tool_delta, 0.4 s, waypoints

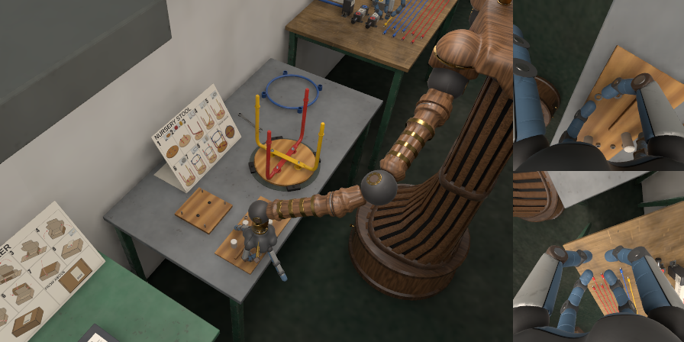R 654 1190 2081, 0 100 0, 13 0 99, 40, tips 0 -30 179, 30 0 179, 0 30 179, -29 0 178. L 23 1570 936, 1 100 0, -77 1 -63, 22, tips 0 21 163, 144 0 159, 0 -21 163, -146 0 157. Base. Camera 1579, 1 75 66, 100 -1 0

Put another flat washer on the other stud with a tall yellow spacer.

R499500500500499499501i500500500m500499500r500500500 L500500502499500499491t500496500i503500497m500505500r500500500 B500500500
